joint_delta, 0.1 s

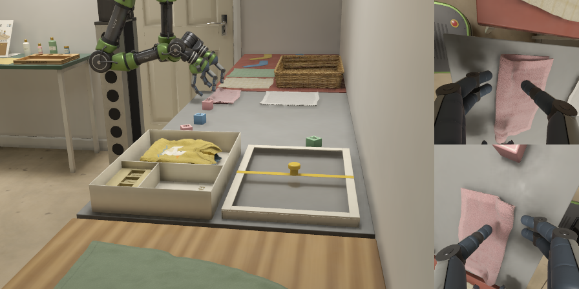R joints -8 -34 139 7 -50 166, 366 -175 56, 27 0 -96, -91 -31 -26, 45, tips 0 -32 146, 12 30 147, -12 30 147. L joints -54 -15 127 -44 -76 -128, 368 3 58, 27 0 -96, 96 2 27, 45, tips 0 31 146, 12 -30 147, -12 -30 147. Torso joints 592. Base. Camera 901 -2370 560, -21 92 -32, 98 21 -3

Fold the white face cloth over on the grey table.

R503519516500448505501t500499500i500500500m500500500 L512515514524475469501t500501500i500500500m500500500 B500500500
